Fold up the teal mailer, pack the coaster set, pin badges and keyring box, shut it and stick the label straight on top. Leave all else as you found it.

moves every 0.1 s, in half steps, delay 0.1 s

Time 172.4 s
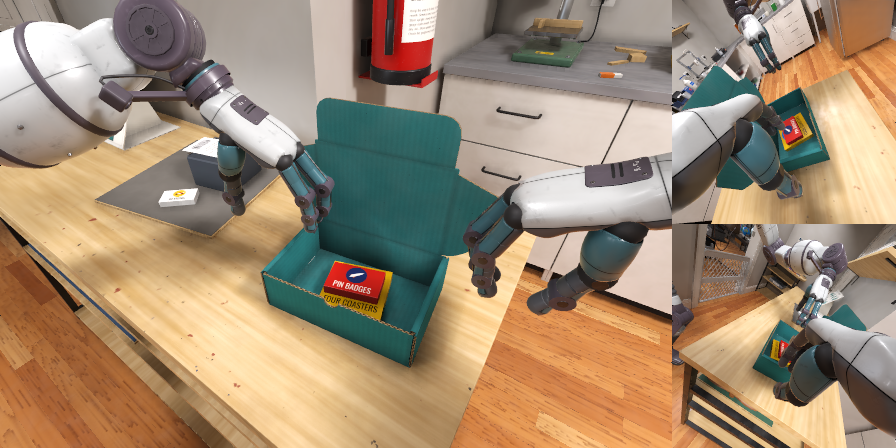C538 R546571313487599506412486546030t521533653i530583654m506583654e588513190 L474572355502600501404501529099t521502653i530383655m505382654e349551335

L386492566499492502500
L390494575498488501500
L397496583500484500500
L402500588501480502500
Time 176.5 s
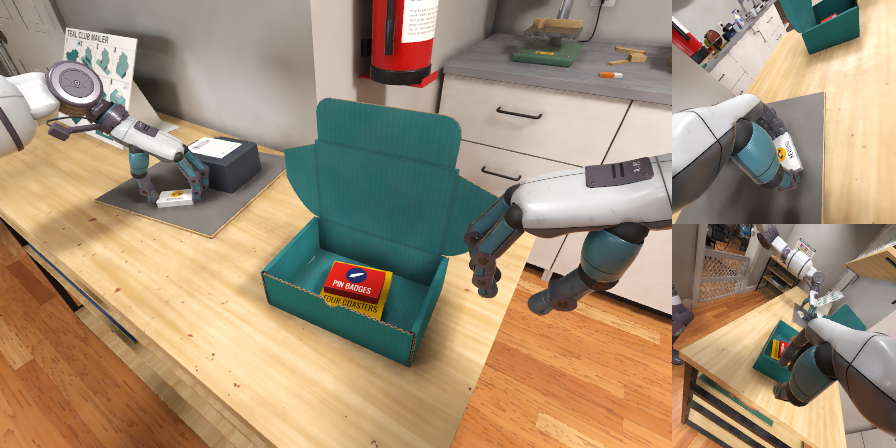C538 R546571313487599506412486546030t521533653i530583654m506583654e588513190 L410602411500600500401500486070t522487653i530397655m505397655e315541323

Lt501481498i500513499m501510499
L500502500t501483499i499511499m500508499
Lt500486499i499509499m500507499
Lt500488499i499507499m500506499
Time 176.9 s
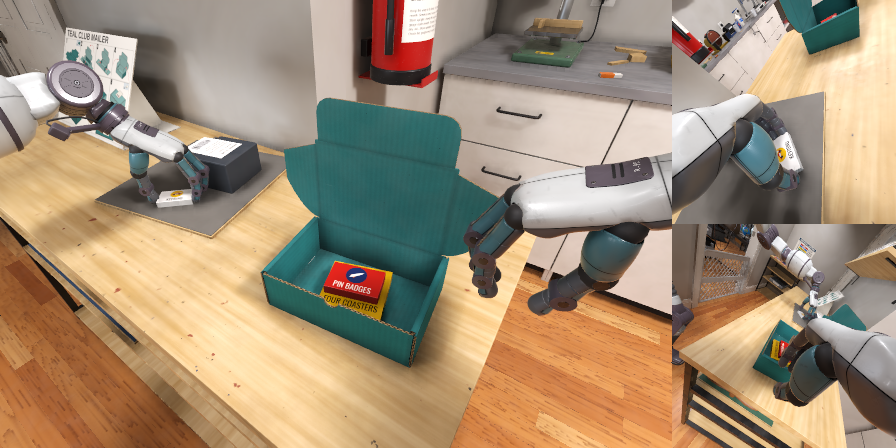C538 R546571313487599506412486546030t521533653i530583654m506583654e588513190 L410602411500600500401500486070t522488653i530398655m506398655e315541323

L500488500t500489500i500506500
L500464500t500490500m500505500
L499432502i500505500
L500406500
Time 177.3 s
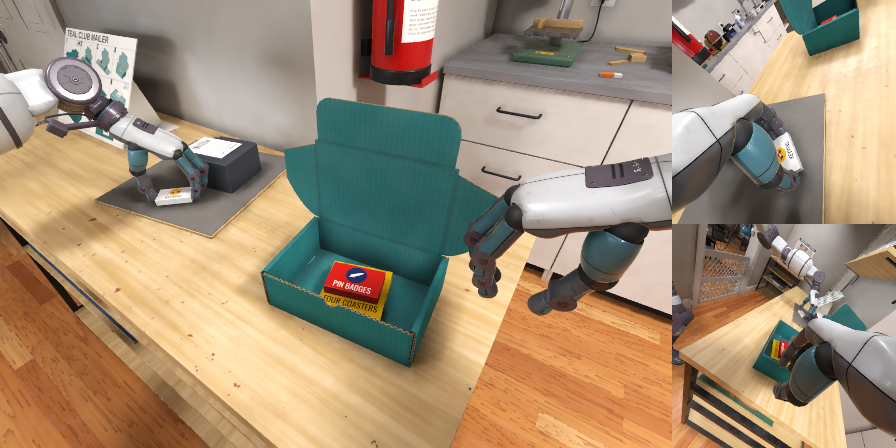C538 R546571313487599506412486546030t521533653i530583654m506583654e588513190 L410599411499600500401499486071t521489653i530398655m506398655e315540324

L505394495t500487499i500507500m500505499
L514398484500502500500t500486499
L532418466499508498500
L551448444498514499500t500488500
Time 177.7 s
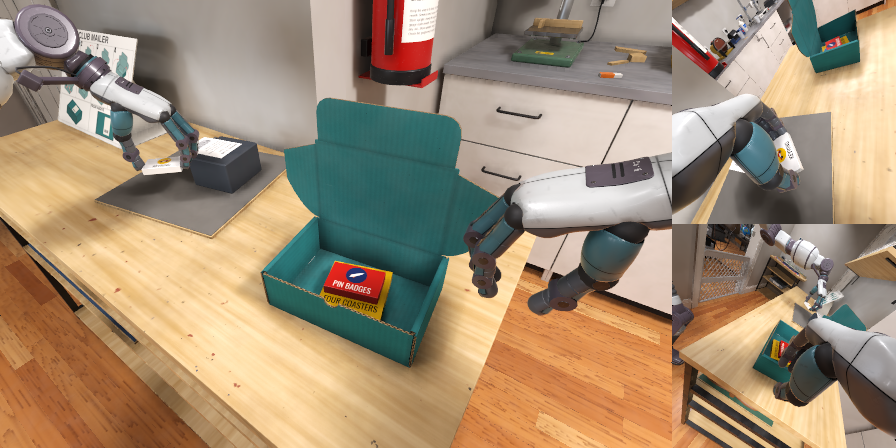C538 R546571313487599506412486546030t521533653i530583654m506583654e588513190 L411578410500600501401500487070t521488653i530398655m505398655e311533326

L568474425498518501500
L579490413498520501500
L585496409500522500500
L585500405499522498500t500484499i500508499m501506499
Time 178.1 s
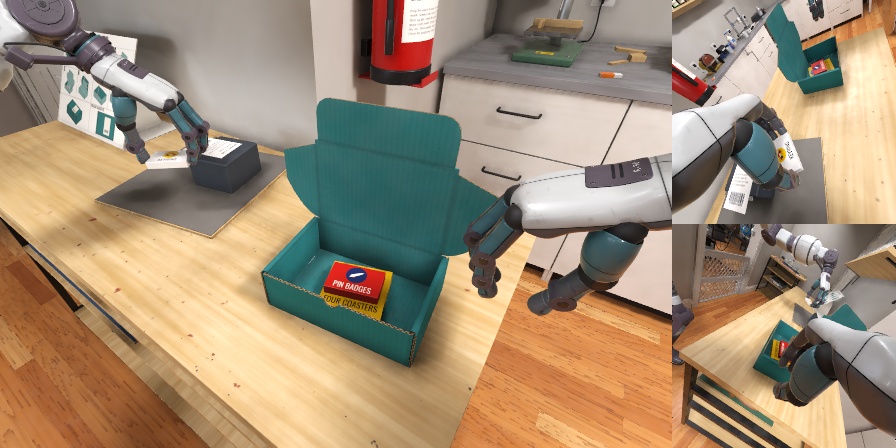C538 R546571313487599506412486546030t521533653i530583654m506583654e588513190 L424571395500600500400500499070t521489654i530398655m505398655e314534327

L586498407499522498500t501483499i500509499m501507499
L588500408498520499500e546524514
L592502414498518501500m500507499
L596504421498516501500t501484499
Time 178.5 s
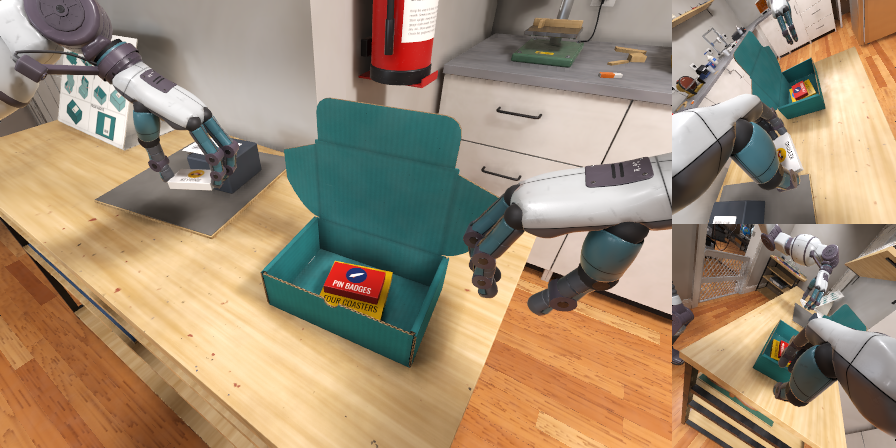C538 R546571313487599506412486546030t521533653i530583654m506583654e588513190 L442570375500600501401500514070t521488654i530398655m506398655e321539329

L600506428499514498500t501485499i500508500m500506499
L604506435499512498500
L608510440499510498500
L614512447500506500500t500486499i499508499
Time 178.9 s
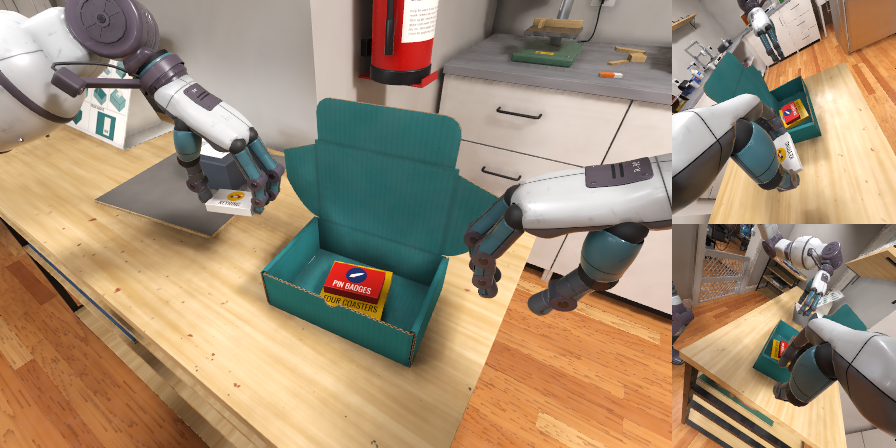C538 R546571313487599506412486546030t521533653i530583654m506583654e588513190 L463572360500600500403500524070t522488654i530398655m506398655e337546333

L615514453500504500500t500487499i499507499
L618512456499504498500
L606512462499504498500t500488499i500506500m500505499
L583508470
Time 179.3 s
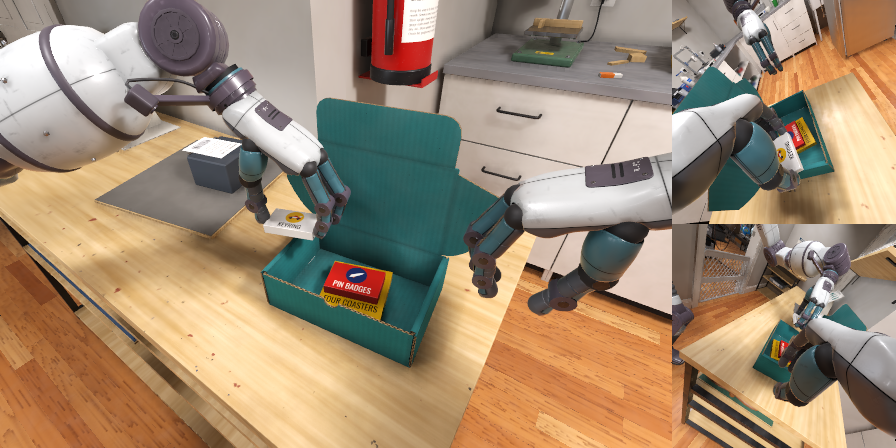C538 R546571313487599506412486546030t521533653i530583654m506583654e588513190 L487574349500600500404500528070t522489653i530398654m506398655e359553336

L551506481t500489499
L521502492i500506500
hold
Lt500490500i500505500
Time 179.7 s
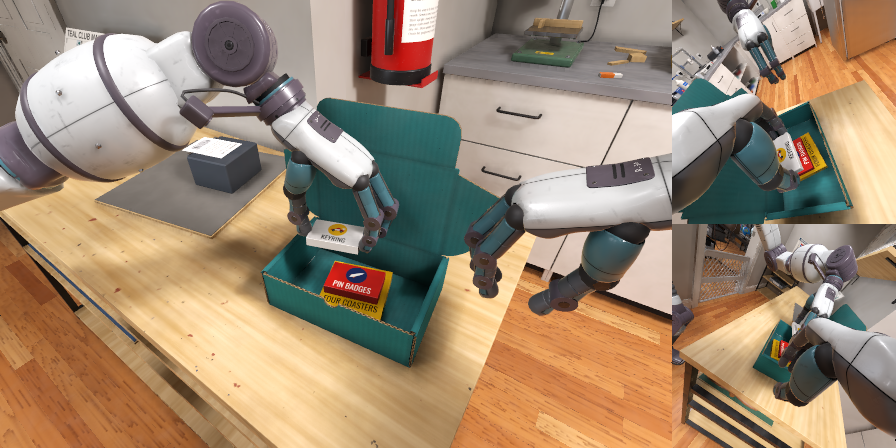C538 R546571313487599506412486546030t521533653i530583654m506583654e588512190 L500576345500600500404500529071t522489653i530398655m506398655e371555336

hold
hold
L516502498502502499500t500489500
L532508495t500488499i500506499
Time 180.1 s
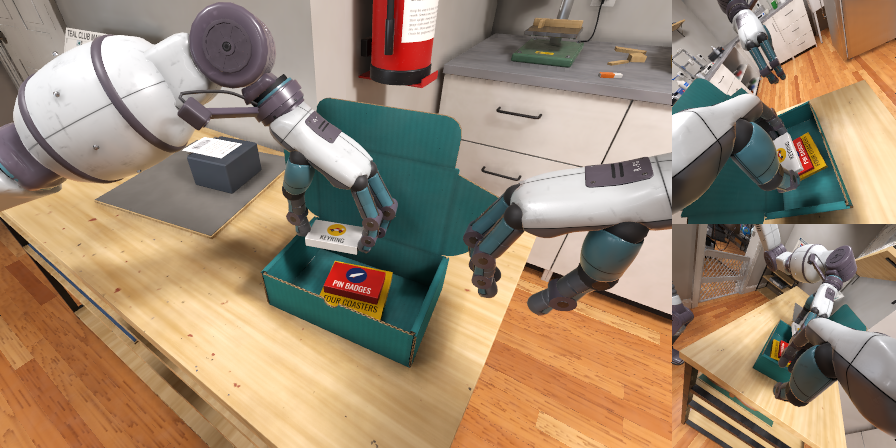C538 R546571313487599506412486546030t521533653i530583654m506583654e588513190 L499576345500600500404500529071t522489653i530398655m506398654e370555336

L536526494
L527546494t500487499
L513562496t500488500i500506500
L504566499t500490500i500505500
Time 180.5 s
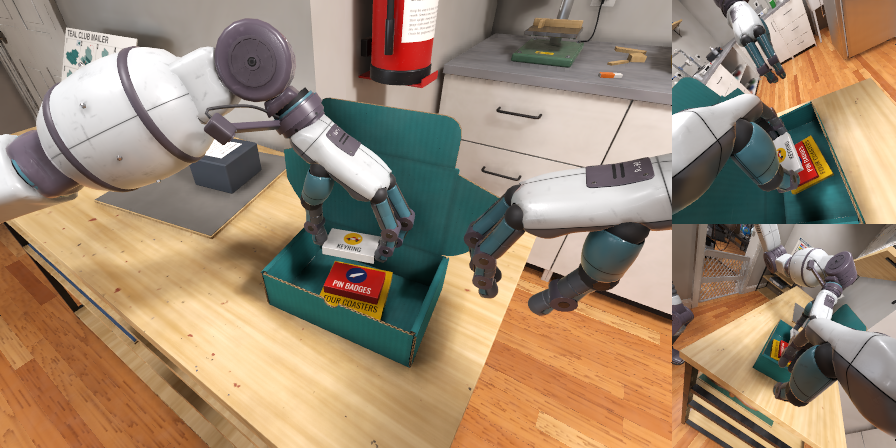C538 R546571313487599506412486546030t521533653i530583654m506583654e588513190 L505579344500600500405500530070t522489653i530398654m506398654e375557335

L500558500
L499548498m500504499
L500530500m500505499
L500518500t500489499
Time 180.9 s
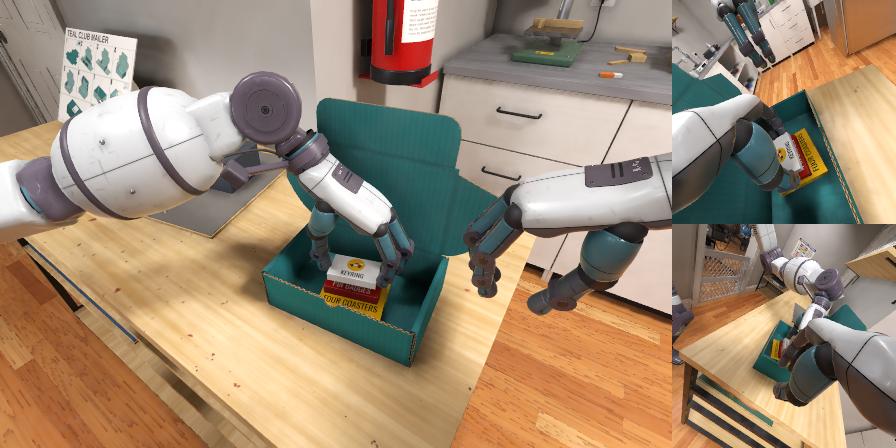C538 R546571313487599506412486546030t521533653i530583654m506583654e588513190 L506593343500600500405500530071t522489653i530398654m506398654e375561331

L500508500500500500500i500506500
Lt500489500
hold
hold
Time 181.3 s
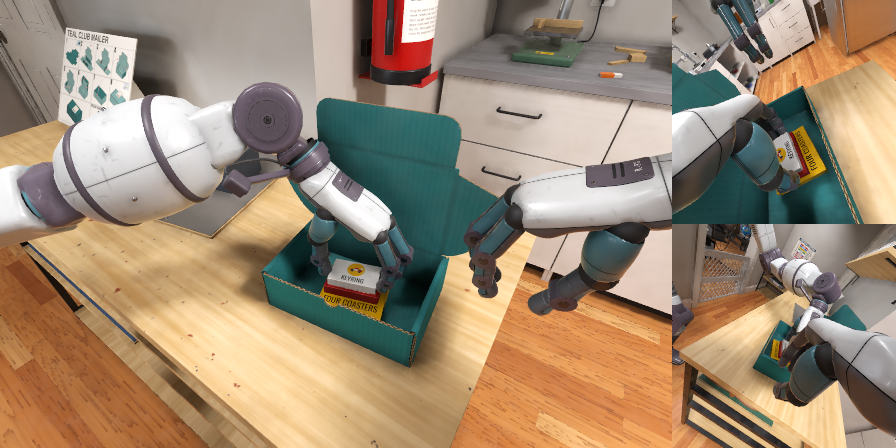C538 R546571312487599506412486546030t521533653i530583654m506583654e588512190 L506595343500600501405500530071t522489653i530398654m506398654e374561330

L500500500
hold
hold
hold
L500500500
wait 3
R504498505498508507500 L500502500t500493500i500503500m500503500
R510498512494520514500 L500504500t500498500i500501500m500501500
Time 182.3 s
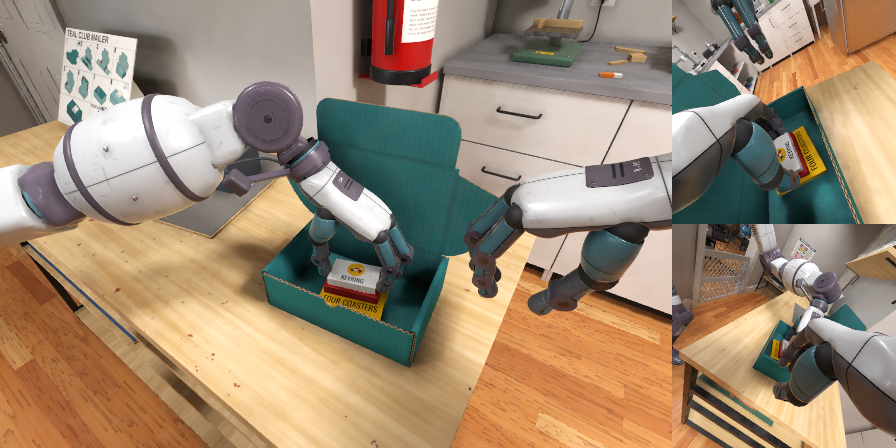C538 R546571313487599506412486546030t521533653i530583654m506583654e588513190 L506595343500600500405500530071t522489653i530398655m506398654e374561330

R516496520488534522500 Lt500501500i500499500m500499500
R519496524485544529500
R520494528486548533500 Lt500501500i500499500m500499500
R522494525486548533500 L500500500t500501500i500499500m500499500
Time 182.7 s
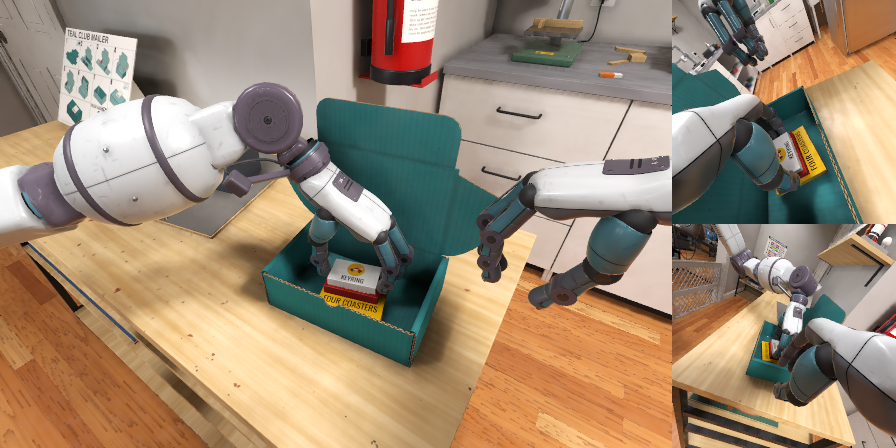C538 R548570316474596503427478565030t521533653i530583654m506583654e588514189 L506595343500600500405500530074t521491653i530397655m505397654e374561330

R522494525486548533500 L500486500t500503500i500496500m500497500
R519496524486548533500e500496479 L500468500t500506500i500493500m500493500
R517496524486550533500e500492477 L496442499t500504500
R519496524486550533500e500492477 L487424498t500502500
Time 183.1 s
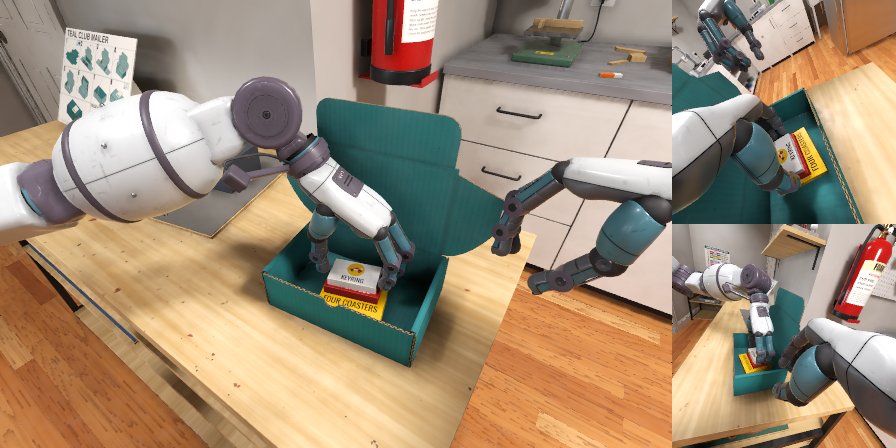C538 R551568321453588505460473588030t521533653i530583654m506583654e587514186 L506592343500600500405500530080t521493653i530393655m505393654e375560331

R519496522486548533500 L462420505499498498500
R518500520486548533500 L432436515497496497500t500499500
R515496523486550531500 L404456534496494495500
R515494523486550531500 L388472544496494495500
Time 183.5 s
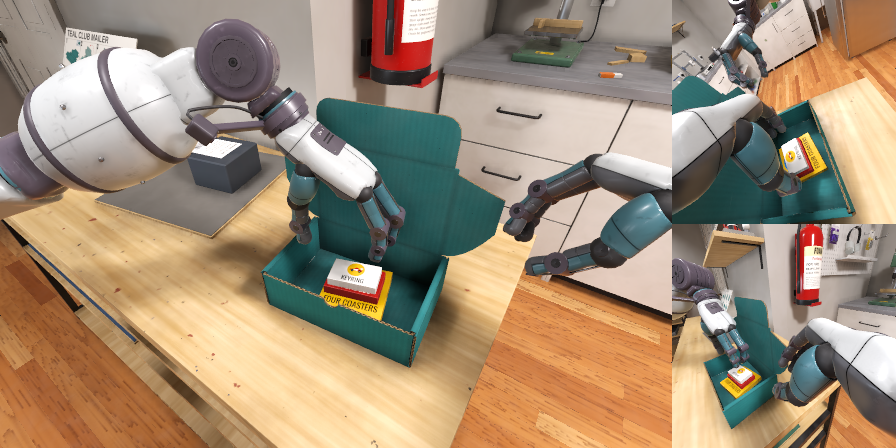C538 R555567327436575516499479598030t521533653i530583654m506583654e587513182 L499577344502600500404502529086t521495653i530389655m505389654e368556335

R515494523486550533500 L387484549494490493500
R514496521488548530500 L395484548492488492500
R511498516491538526500 L411486544486484494500
R508498512493528519500e509468502 L427488542481478493500
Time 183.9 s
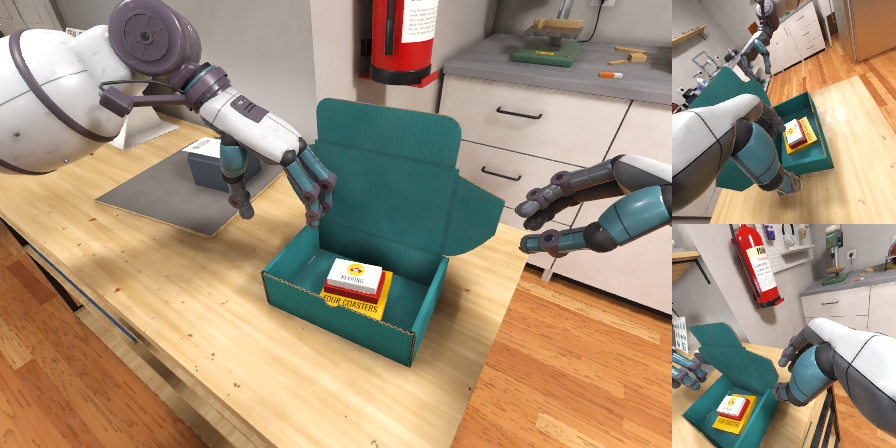C538 R558565332429562532536493593030t521533653i530583654m506583654e588509179 L477572354508600497403508522085t521495653i530389655m505389654e346552332

R504500507496516509500e507476502 L444490537475472493500
R501498504499506502500 L460492534471468492500
L471494531466464491500
L480494526462460490500
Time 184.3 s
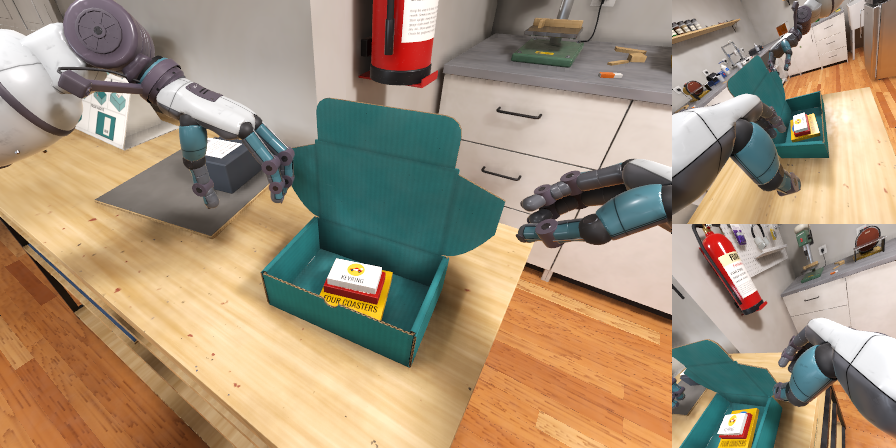C538 R559565334429557540549500587030t521533653i530583654m506583654e589505179 L464569361515597483401516501085t521495653i530389655m505389654e333551327

L482496526461460488500
L482498526461460488500
L482498526462460490500
L482496526462460490500
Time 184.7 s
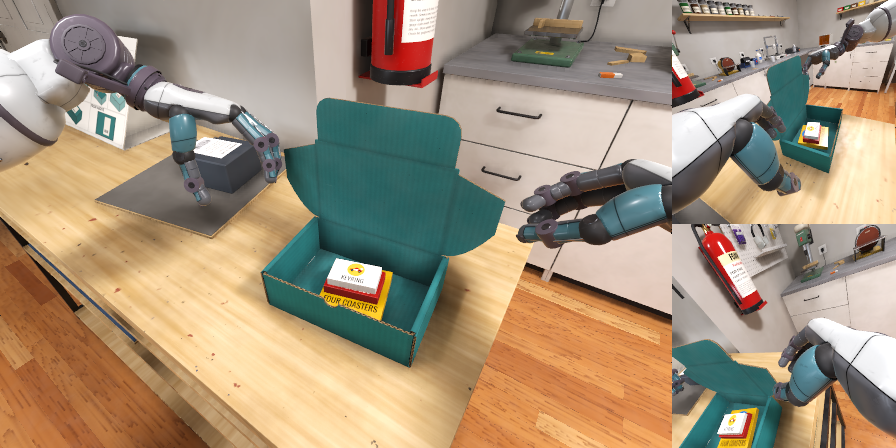C538 R559565334429557540549500587030t521533653i530583654m506583654e589505179 L461568366531588463407519468085t521495653i530389655m505389654e327553321

L482496524461460488500
L483498521461458488500
L483498521462458490500
L490496524464460489500
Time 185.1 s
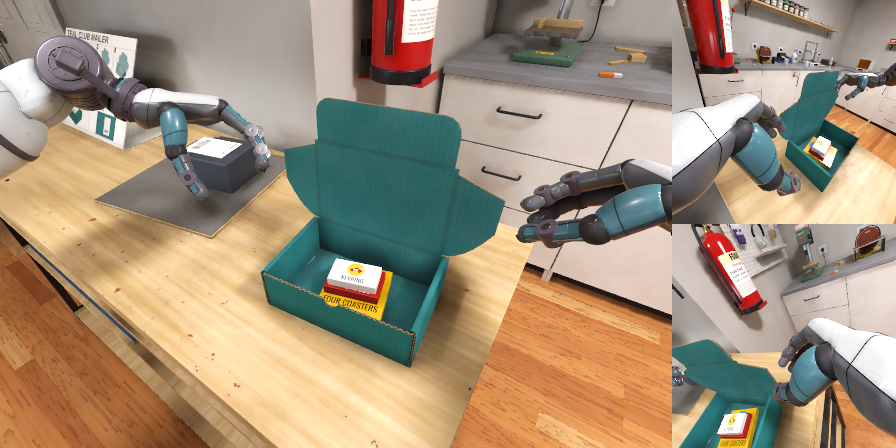C538 R559565334429558540549500587030t521533653i530583654m506583654e589505179 L458566371550572451422512438085t521495653i530389655m505389654e322556314

L514498534473458491500
L541500542484456494500
L556498542493462496500
L554498535499470498500
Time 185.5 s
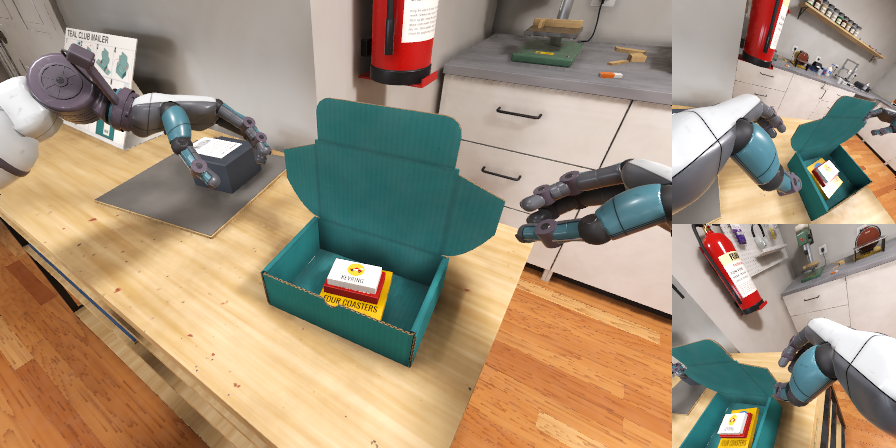C538 R558565334429558540549500587030t521533653i530583654m506583654e589505179 L461565378568558455445501417085t521495653i530389655m505389654e322559310

L535500519
L512500507502494501500
hold
hold
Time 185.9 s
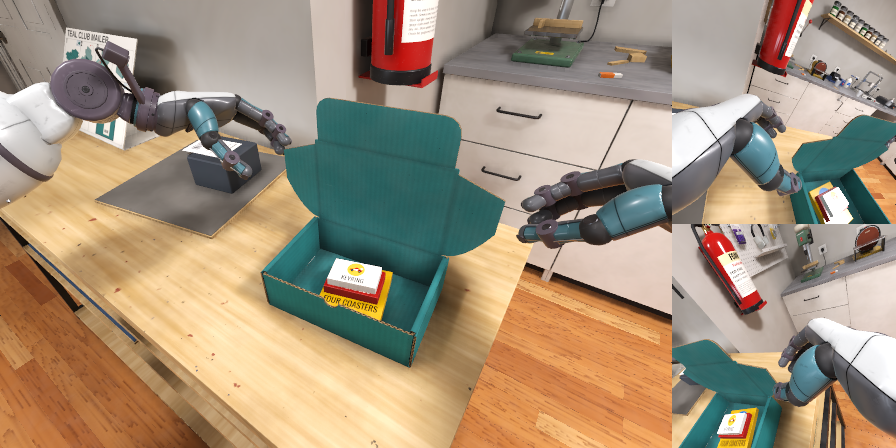C538 R559565334429557540549500587030t521533653i530583654m506583654e589505179 L468565383574557464456500410085t521495653i530389655m505389654e328563311

R493500504500502500500t500502500m500499500 L509500495t500499500i500502500m500502500
R484500509t500505500i500497500m500496500 L518500491500498500500t500495500i500506500m500505500
R473500516500504500500t500505500 L528500488t500492500i500509500m500509500
R466500520500504500500t500505500i500497500m500496500 L533500484500498500500t500489500i500510500m500510500
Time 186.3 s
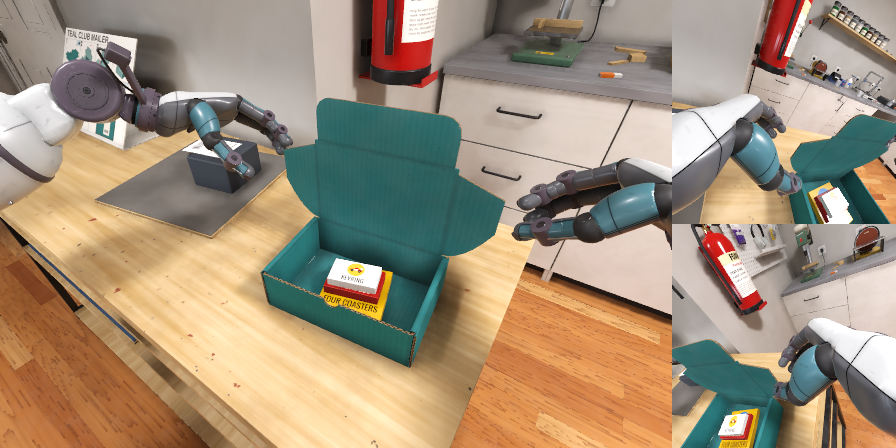C538 R557565335429557540549500587027t521534653i530582654m506582654e589504180 L470565383574557465457500410082t521493653i530392655m505391654e329563311

R462500521500504500500t500504500i500497500m500496500 L539500483t500489500i500511500m500511500
R464500521500506500500i500497500m500496500 L539502483500498500500t500490500i500511500m500511500
R471498516i500497500 L532500487t500491500i500511500m500511500
R478498510i500501500m500501500 L522500490500498500500t500491500i500511500m500511500
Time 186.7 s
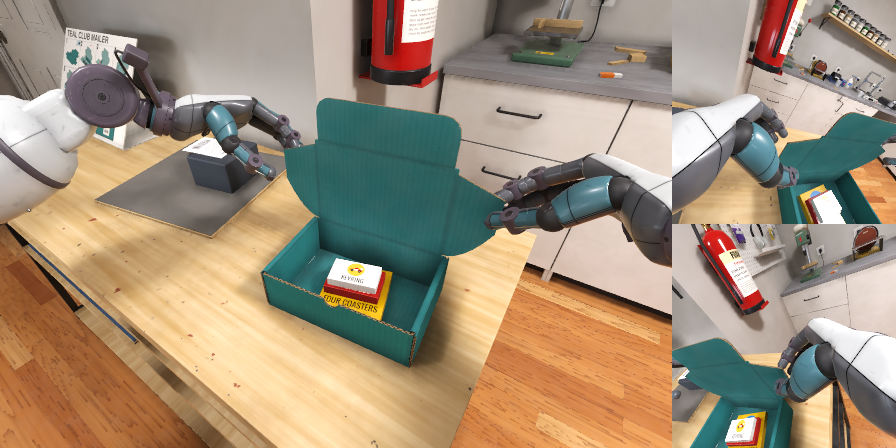C538 R550565339430557543553500585017t521540653i530578654m506577654e591502186 L477565379575557466458500409055t522481653i530405655m506405654e335567311

R489500505500502500500t500505499i500498500m500499500e499504504 L511500495t500491500i500511500m500511500
Rt500501500i500500501 Lt500490500i500511500m500511500
Rt500501500i500501500m499500500 Lt500490500i500505500m500505500
Rt500498500i500498500m499500500 Lt500489500i500505500m500505500
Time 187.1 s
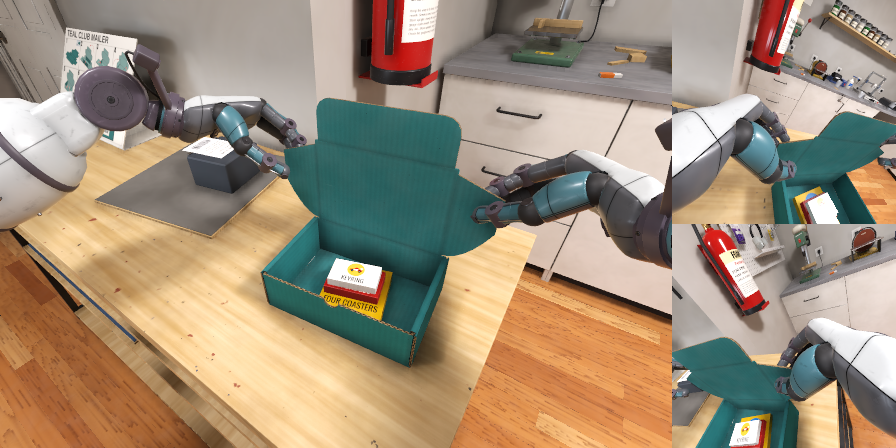C538 R547565341431557544554500584013t522543653i530577654m506575654e591502187 L480565378575557466459500409031t522470654i530419655m506419654e337568310

Ri500498500m500500501 Lt500498499i500503499m500502499
Rt500499500m501500500 Lt501491497i500510498m500506499
Lt500498500i500502500m500502500
Lt500495499i500501500
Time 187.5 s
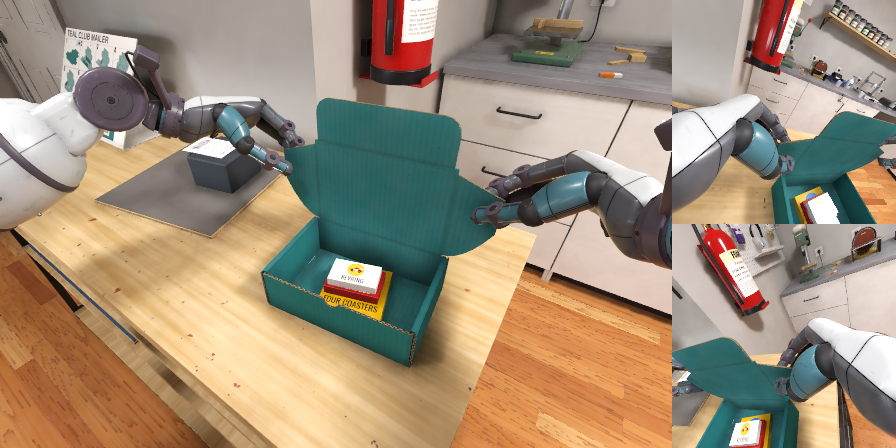C538 R547565341431557544554500584014t521541653i530576655m506576655e591502187 L480565378575557466459500409016t522461653i530425654m506424654e337568310

Lt500488497i500505498m500503499
Rt500502500i500497500m500498500 Lt501489497
Rt500504500i500495500m500496500 Lt499504501i500499501m500501500
Rt500504500i500494500m500495500 Lt499509503i500494502m500503501
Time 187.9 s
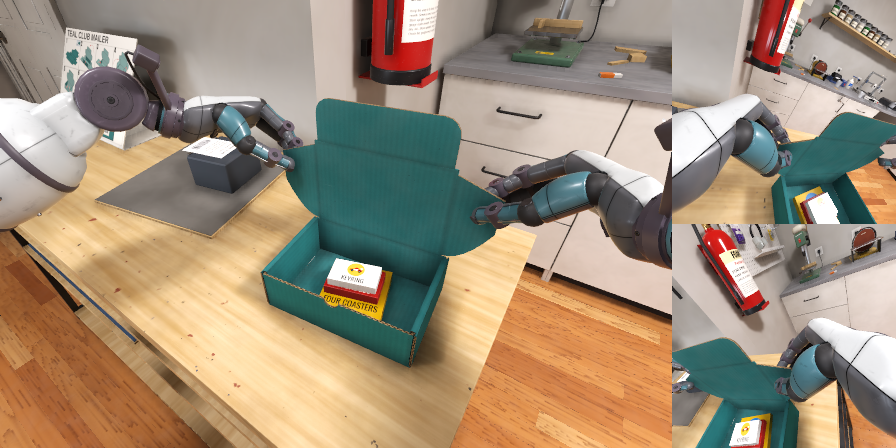C538 R547565341431557544554500584013t521541653i530575655m506575654e591502187 L480565378575557466459500409002t522451650i530430652m506427653e337568310

Rt500504500i500494500m500495500
Rt500504500i500494500m500495500 Lt500504501m500504500
Rt500504500i500494499m500495500 Lm500505500
Rt500504500i500498499m500495500
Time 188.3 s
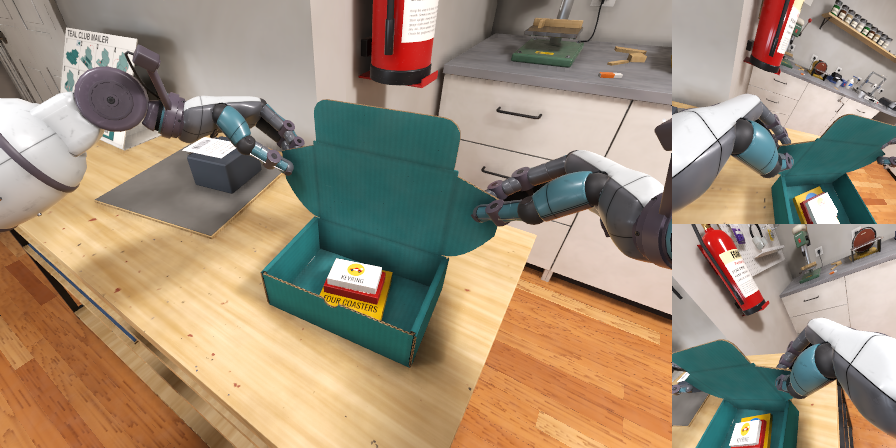C538 R547565341431557544554500584002t522546653i530568655m506569655e591502187 L480565378575557466459500409012t521459653i530425654m506430654e337568310

Rt500503499i500497499m500500499 Lm500504500
Rt501507497i500495498m500499498 Lt500495499i500503499m500500499
Rt501512496i499492497m500498498 Lt501490498i500505499m500500499
Rt501511496 Lt501488497i500507498m501501499
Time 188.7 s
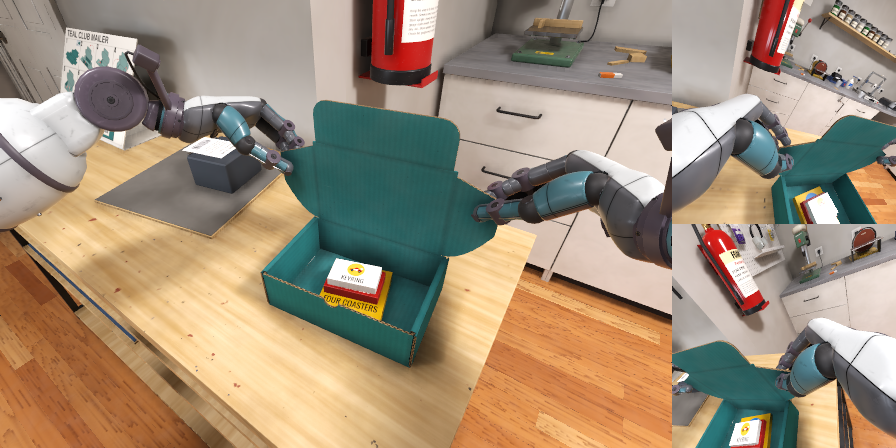C538 R547565341431557544554500584000t522547653i530566655m506568654e591502187 L480565378575557466459500409010t521459653i530425654m505434654e337568310

Rm500497499
Li500504499m500504498
hold
Lm500505498
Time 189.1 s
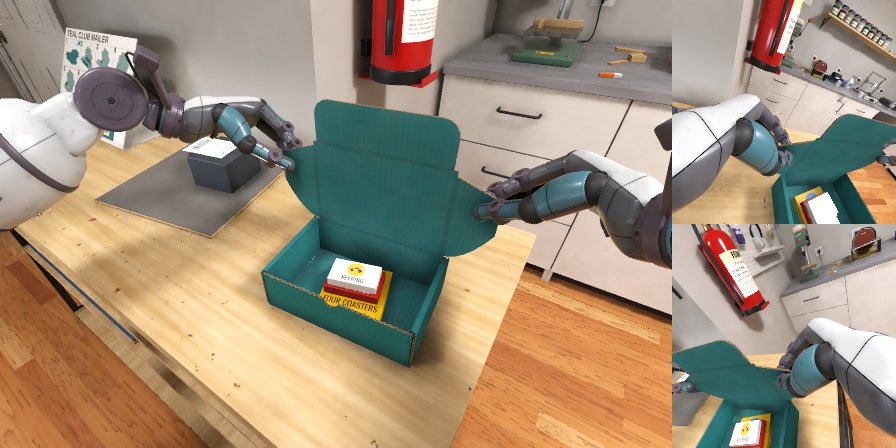C538 R547565341431557544554500584000t521548653i529566654m506568654e591502187 L480565378575557466459500409000t522453652i530432652m506433654e337568310

Lt501494498
L500500500m501505498
R498500501 Li499501500
R496500499500502500500 L501500498500498500500
R495500495500508500500 L498500494500490500500
R493502491500514500500 L497500490500484500500m500505498
R491502490500518500500e486546473 L499500488500480500500
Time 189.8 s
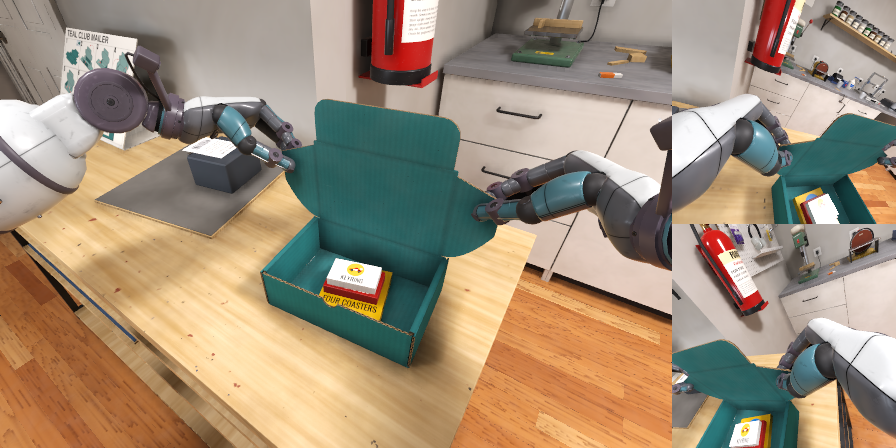C538 R547565341432558546556500583000t521548653i529566654m506568654e590504186 L480565378576557468461500408000t522453652i529433653m506433654e337569309

R489502491500522500500e484548473 L498500486500476500500
R489502491500528500500e478558473 L499500484500472500500
R487502489500532500500 L499500482500468500500
R482504488500536500500 L502502477500462500500
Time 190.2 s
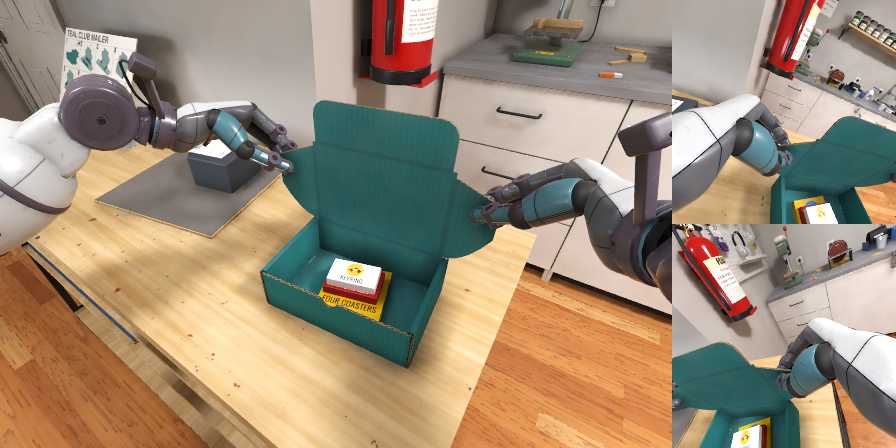C538 R546565339440558555568500573000t521548652i529566654m506568654e587514180 L480565376580557481477500403000t521453652i529433653m506433654e340576300

R475504486500548500500 L504502472500452500500
R471504485501558502500m500495498e454600507 L507502465500442500500
R465504487502562501500e446610528 L509502464500436500500m501508497e620562381
R465504493502560499500 L511502466500434500500e601538417
